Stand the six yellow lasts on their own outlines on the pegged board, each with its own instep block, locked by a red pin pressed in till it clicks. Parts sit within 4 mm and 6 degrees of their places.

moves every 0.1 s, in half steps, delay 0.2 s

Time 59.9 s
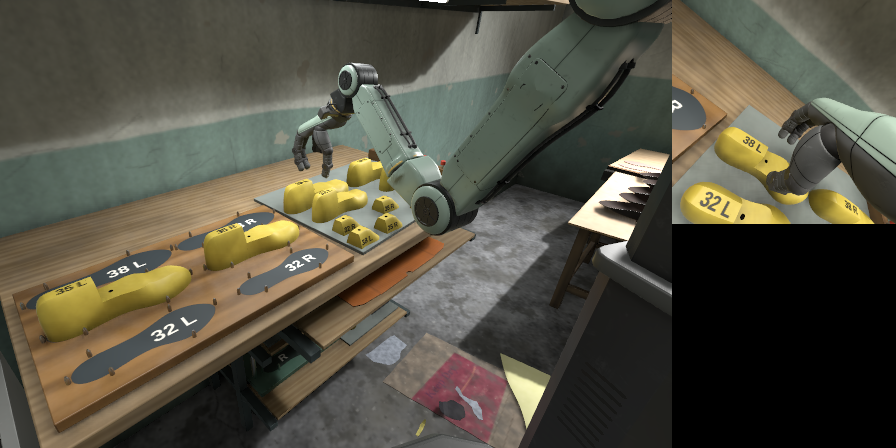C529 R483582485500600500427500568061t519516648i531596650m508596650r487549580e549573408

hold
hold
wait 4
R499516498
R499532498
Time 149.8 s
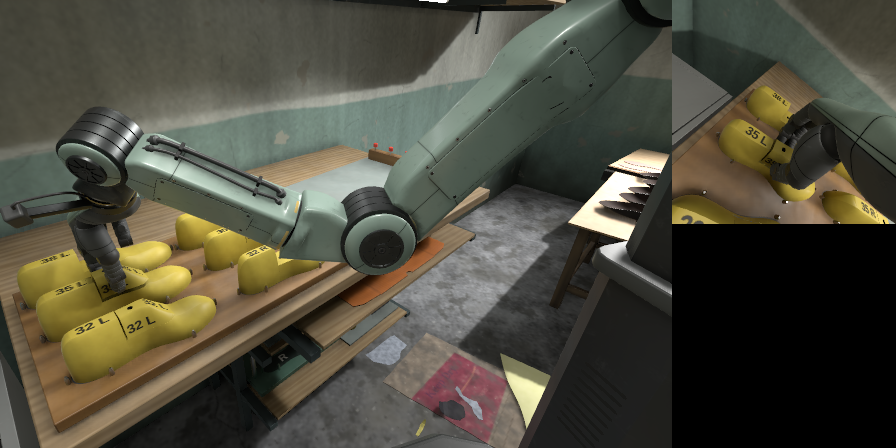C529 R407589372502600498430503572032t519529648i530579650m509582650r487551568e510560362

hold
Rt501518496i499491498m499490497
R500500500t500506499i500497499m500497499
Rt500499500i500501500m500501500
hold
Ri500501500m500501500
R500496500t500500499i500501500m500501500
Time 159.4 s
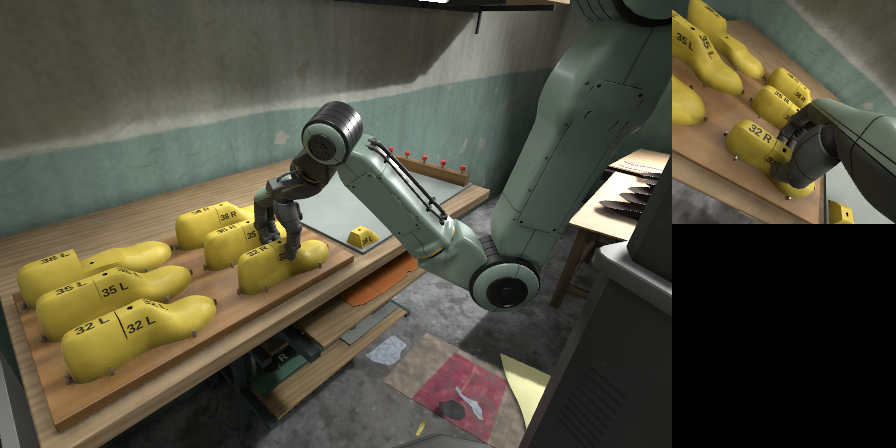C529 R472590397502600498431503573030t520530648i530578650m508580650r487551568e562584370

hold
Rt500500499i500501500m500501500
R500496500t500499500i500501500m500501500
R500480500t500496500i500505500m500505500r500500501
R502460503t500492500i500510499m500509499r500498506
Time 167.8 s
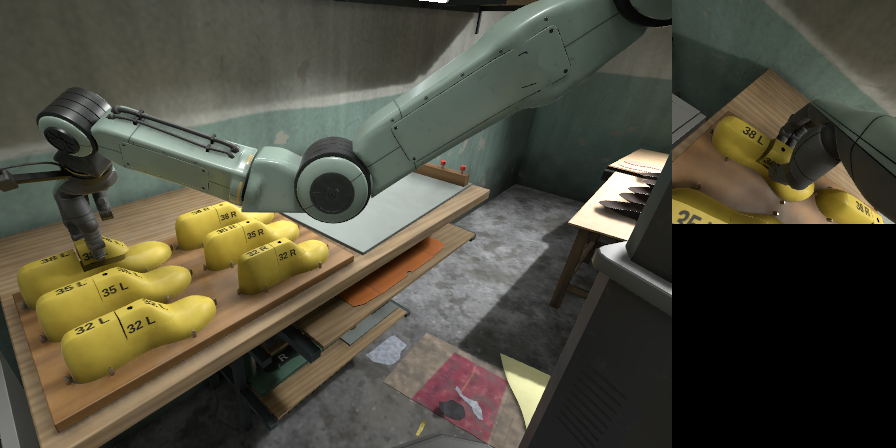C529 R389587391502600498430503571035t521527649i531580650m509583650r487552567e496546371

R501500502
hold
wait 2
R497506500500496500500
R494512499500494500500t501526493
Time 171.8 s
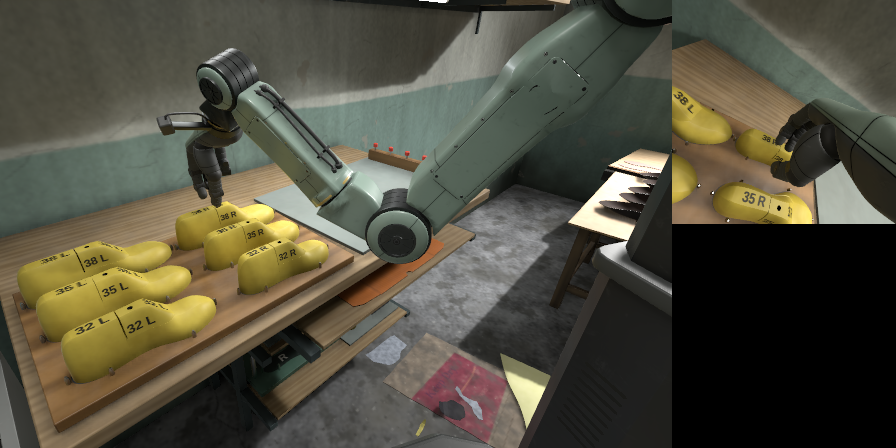C529 R441574424499600502446498584028t519532649i531580650m508579650r487548579e528572382

R610502566503514498500
R610502566503514498500
R609500567502514499500
R609500567502516499500
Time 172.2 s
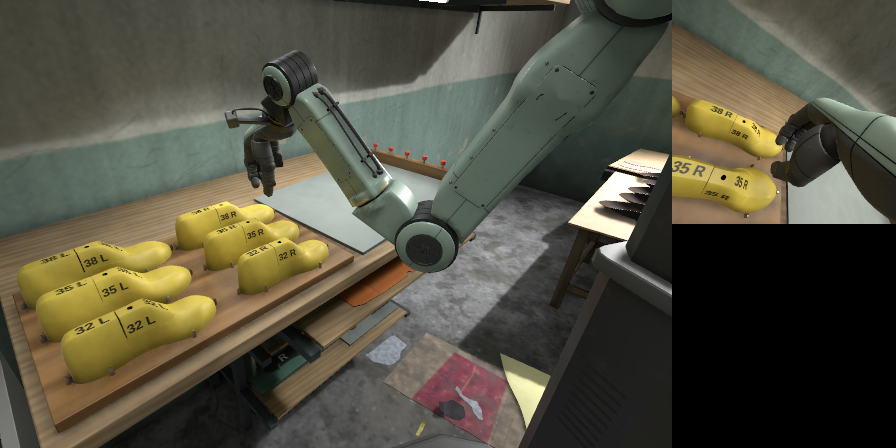C529 R465574438499600504455496589028t519532649i531580650m508579650r487548579e541577385

R608502566504516499500
R609502564504514499500
R610500566503514498500
R609500567502514499500
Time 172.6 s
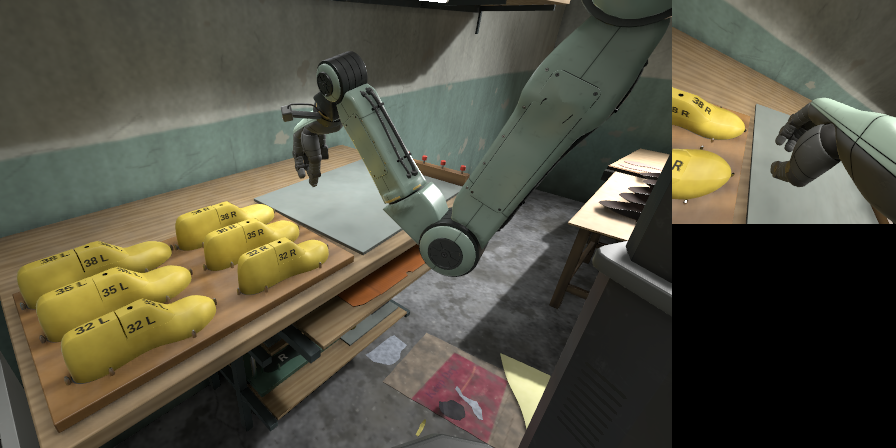C529 R488574452499600506465494594028t519532649i531580650m508579650r487548579e553580387

R608502566503516500500
R608502566504516499500
R609500564504514499500
R609500564504514499500
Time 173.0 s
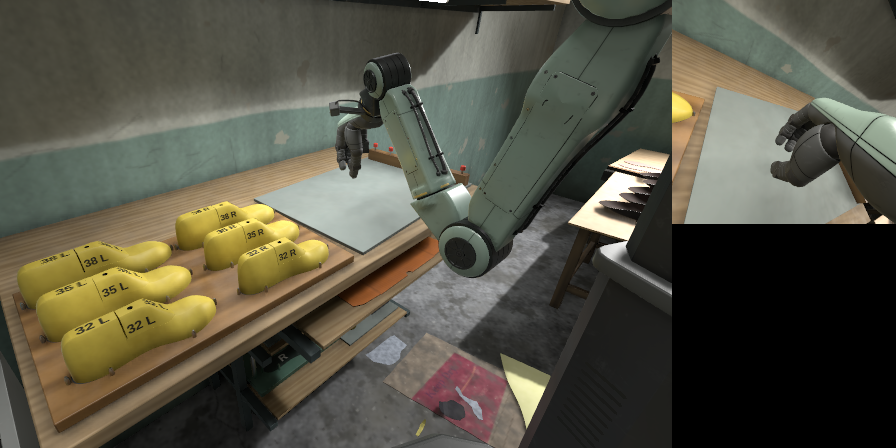C529 R512574467499600507476493597028t519532649i531580650m508579650r487548579e562582389

R608500566504516499500
R608500566504516499500
R608500566502514499500
R608500566503514500500
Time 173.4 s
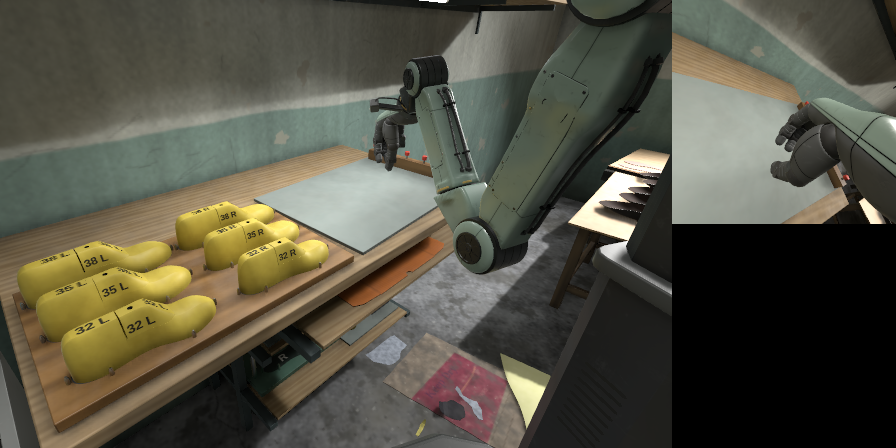C529 R536574481499600509486491599028t519532649i531580650m508579650r487548579e568582392

R608500566504514499500
R608500566504516499500
R608500566504516499500
R608502566504514499500
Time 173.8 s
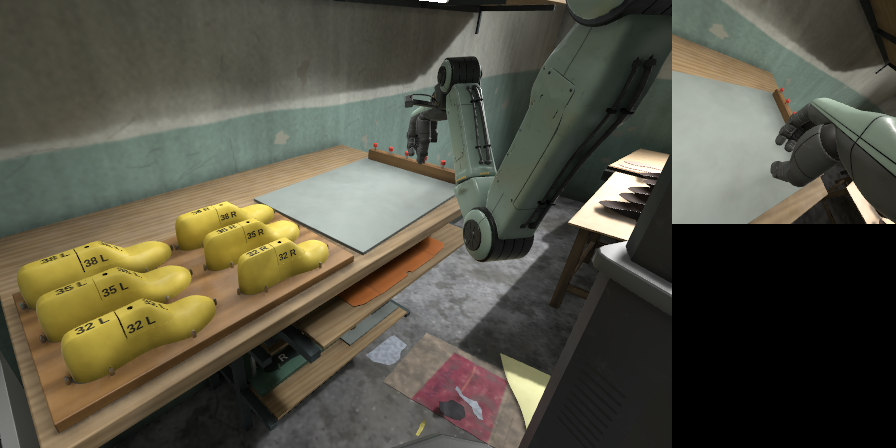C529 R560574496500599511496489599028t519532649i531580650m508579650r487548579e574580400

R608506566504514499500
R603510564504514499500
R589520555504512499500
R569528542504510499500
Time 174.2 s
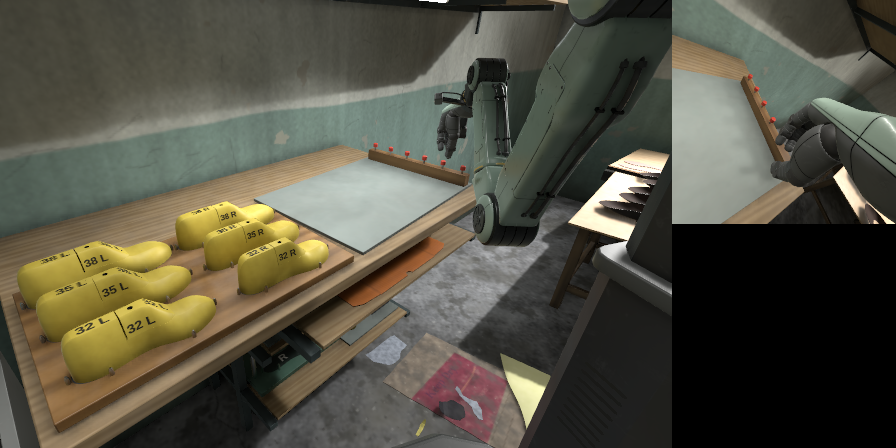C529 R584575510501599513507487599028t519532649i531580650m508579650r487548579e581577408

R542530528502508499500
R521528514502504499500
R507520505
R501510502
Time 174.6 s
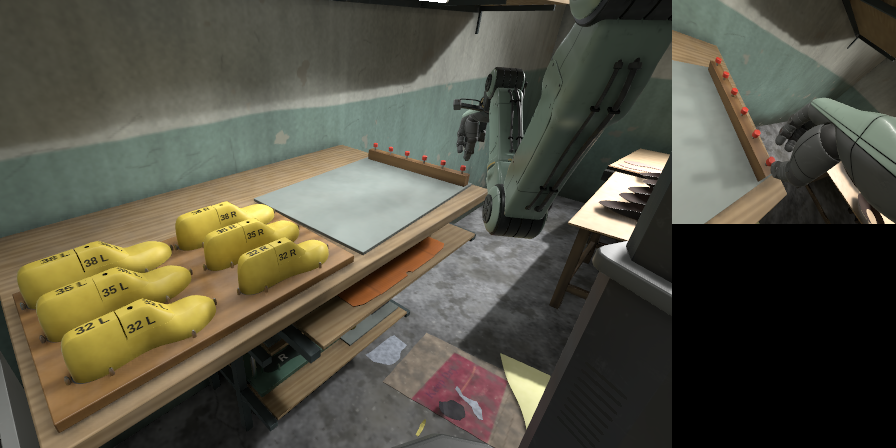C529 R597581518501599513514487598028t519532649i531580650m508579650r487548579e584576409

R498504501
hold
hold
hold
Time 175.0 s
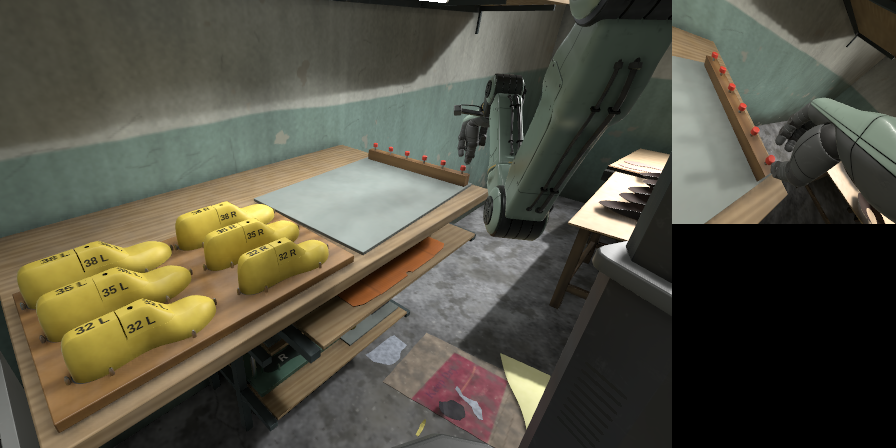C529 R598583518502599514514486598028t519532649i531580650m508579650r487548579e584576408

hold
R500512500
R498524501500502500500
R498530501
R498530501
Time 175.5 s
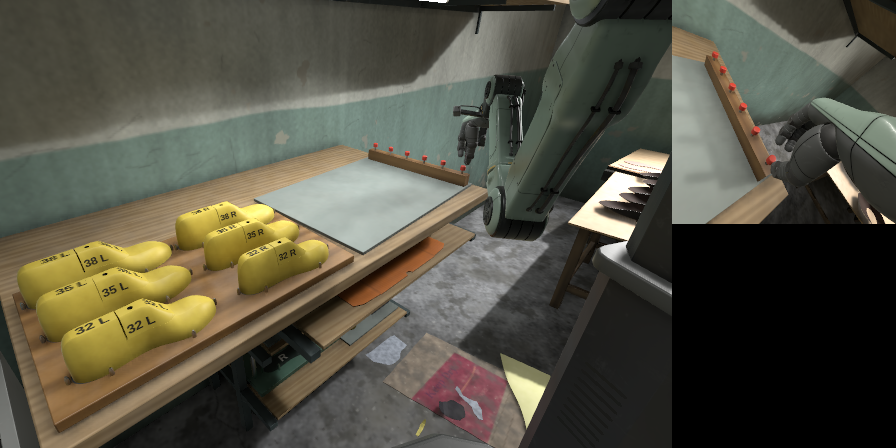C529 R598585518502599514514486598028t519532649i531580650m508579650r487548579e584577407

R500526503
R500520500
hold
hold
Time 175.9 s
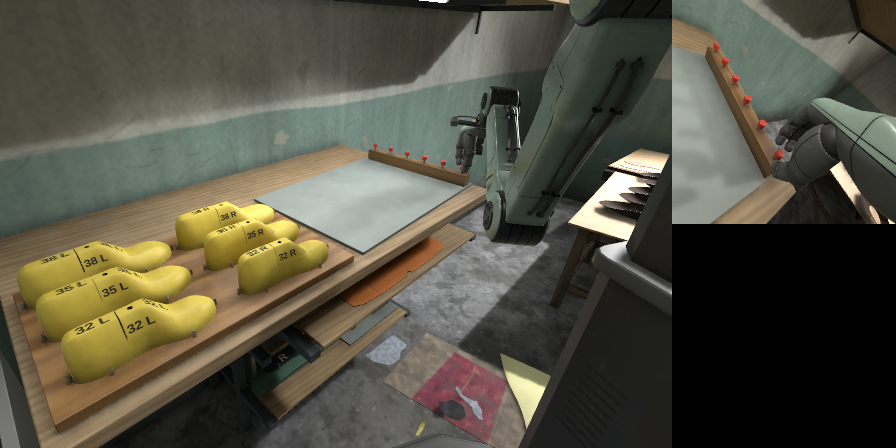C529 R597591519502599514514486598028t519532649i531580650m508579650r487548579e583578405

R500500500
hold
Rt500502500i500497500m500498500
Rt500505500i500494500m500495500
Ri500494500m500495500
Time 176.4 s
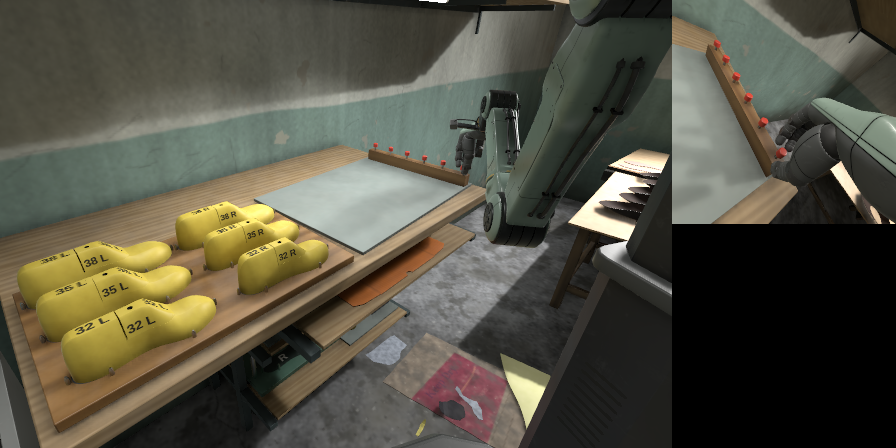C529 R597592519502599514514486598027t519533649i531579650m508579650r487548579e583578405

Rt500505500i500494500m500495500
Rt500504500i500494500m500495500
Rt500504500i500494500m500495500
Rt500504500i500494500m500495500
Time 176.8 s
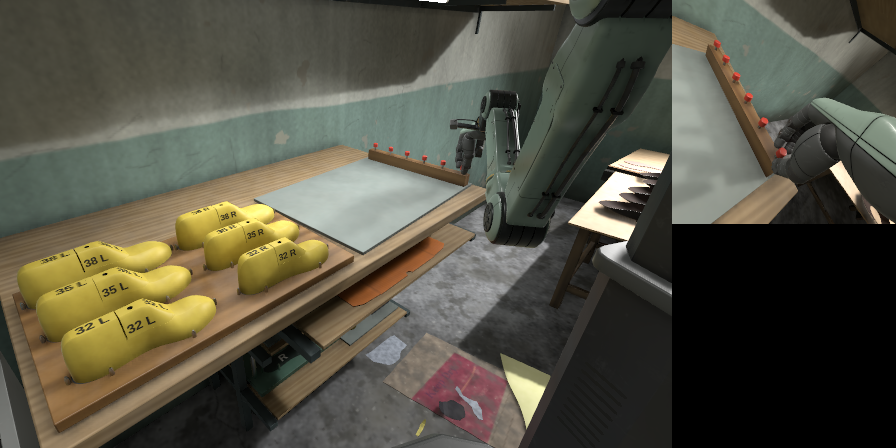C529 R597591519502599514514486598014t519539649i531571650m508572650r487548579e583578405

Rt500505500i500493500m500495500
Rt500501499i499498499m500499499
Rt501510496i498495497m500496497r500501499
Rt502519493i497491496m499491495r500500497
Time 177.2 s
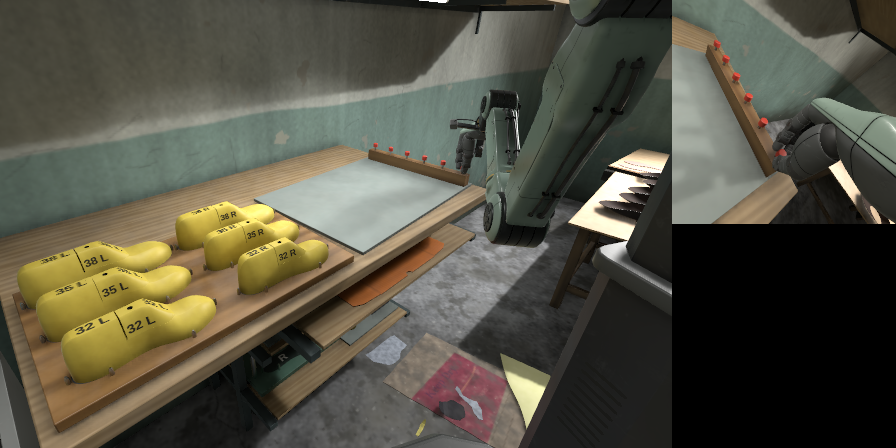C529 R597591519502599514514486598007t519541649i531566651m508569651r487548579e583578405

Rt502521493i498489496m499490496r500500496
R500496500t502516495i498491497m499492497
R500478500r500500497
R500458500m500492496r500500497
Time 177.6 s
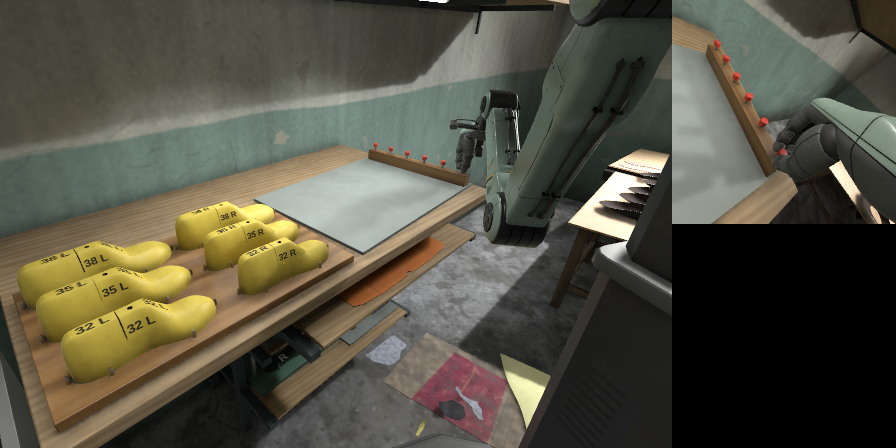C529 R597591519502599514514486598004t519544648i531565650m508568650r487548576e583578405

R500440500r500500497
R497428500r500501497
R482418494500496500500t502516494m500491496r500501497
R463416486500494500500t502519493i498490496m499490495r500501497
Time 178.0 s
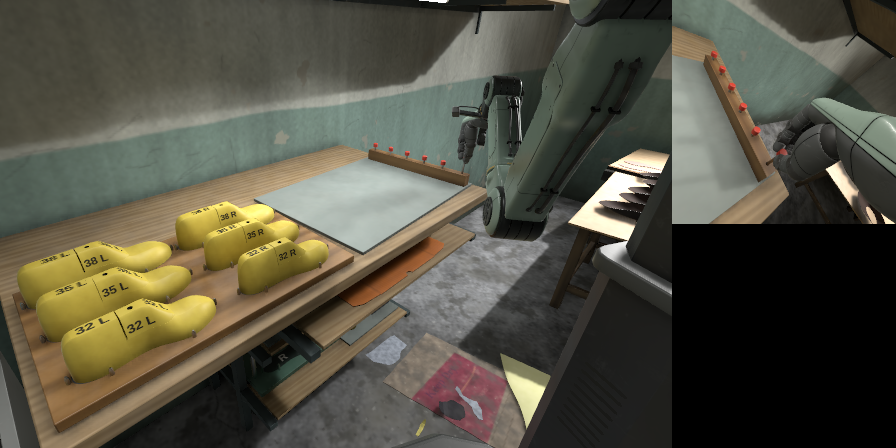C529 R597579519502599515515485598004t519544648i530565650m508568649r487549572e584576410

R434434471497490500500t502520493r500501497
R407460459497486500500t502522491i498489495m499488494
R393484454498484501500t503522492r500502499
R390498451498482501500i498489496r500502499
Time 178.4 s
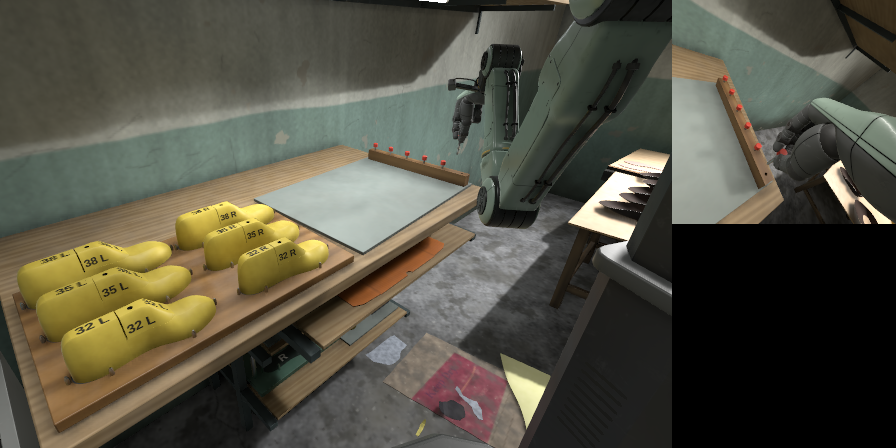C529 R584565513501599515507485599003t519544648i531565650m507568649r487550568e580574414

R394502449498482501500t503522492
R395502448498482501500
R397500446498484501500
R397502444498484501500
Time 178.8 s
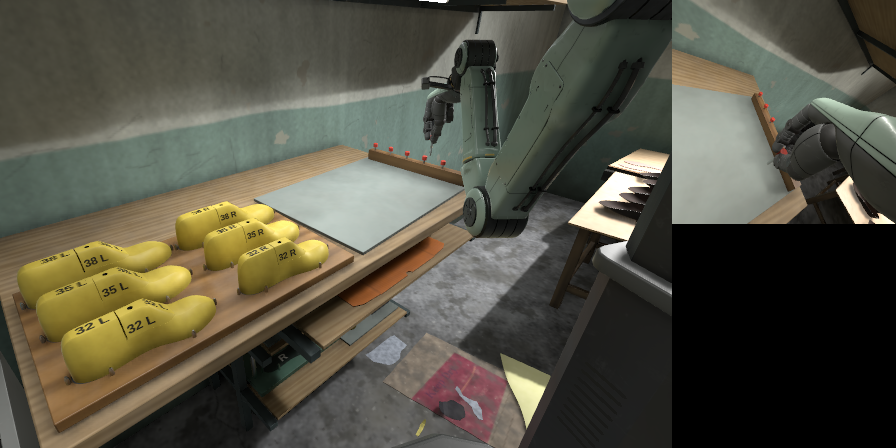C529 R561564502500599515495485599002t520545648i532563649m507568649r487552567e573577408

R400502441500482500500
R405502437498482501500
R408500435498482501500
R411502432498482501500
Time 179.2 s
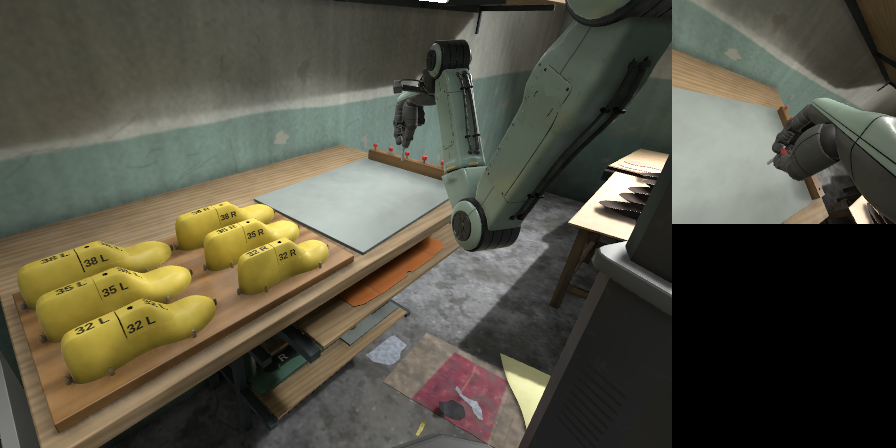C529 R539565489498599515482485597002t520545648i532563649m507568649r487552567e566579401

R414502430498482501500
R418502425498482501500
R421500422498484501500
R424500420498484501500
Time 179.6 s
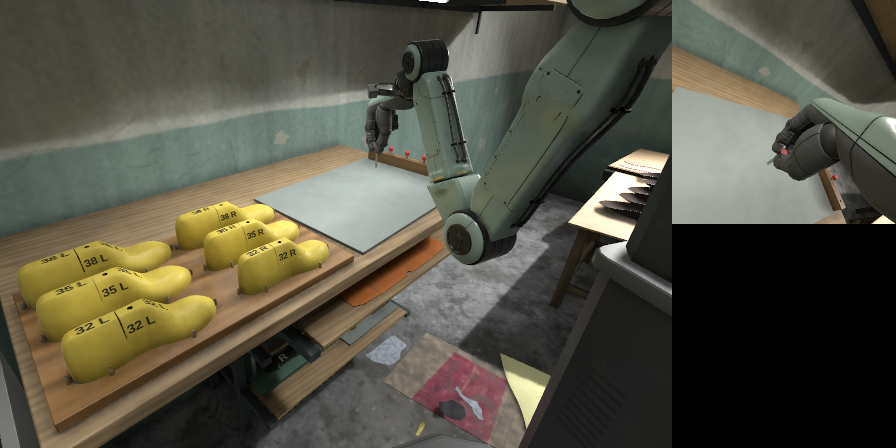C529 R520565473496599514470485594002t520545648i532563649m507568649r487552567e562581393

R429500416498482501500
R432500414498482501500
R437500410498482501500
R439502406498482501500
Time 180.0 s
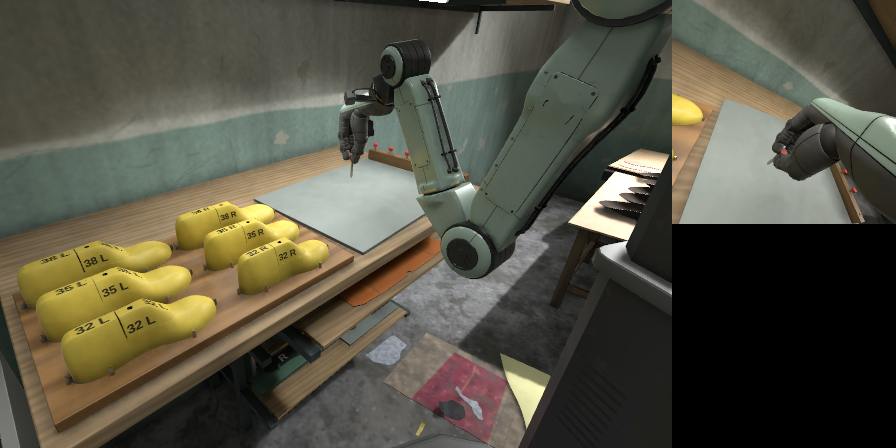C529 R504565455495599514458485590002t520545648i532563649m507568649r487552567e559582386

R439500403498484501500
R442500400497484500500
R447500400497482500500
R448502398498482501500
